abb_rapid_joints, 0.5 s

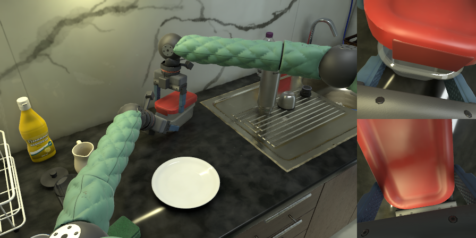R joints 87 1 -86 45 92 -88 110, 1000 129 95, -5 12 -99, -92 -40 0, 97. L joints 75 40 -85 76 118 -41 -50, 992 148 20, 31 -73 -61, -92 -39 0, 76. Torso joints 626. Camera 205 543 670, 71 -40 -58, -51 -86 -3
T_ROB_R: MoveAbsJ [87.0,1.4,-85.7,45.2,91.7,-87.5,110.2], vmax, fine, tool0;
T_ROB_R: g_MoveTo 96.9;
T_ROB_L: MoveAbsJ [75.5,39.8,-85.3,76.0,117.5,-40.8,-50.1], vmax, fine, tool0;
T_ROB_L: g_MoveTo 76.0;
Set_torso [626.0];

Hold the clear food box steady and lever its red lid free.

T_ROB_R: MoveAbsJ [87.7,1.7,-85.1,45.4,91.8,-88.5,110.1], vmax, fine, tool0;
T_ROB_R: g_MoveTo 87.0;
T_ROB_L: MoveAbsJ [75.7,39.8,-85.4,76.2,117.2,-40.9,-49.8], vmax, fine, tool0;
T_ROB_L: g_MoveTo 66.4;
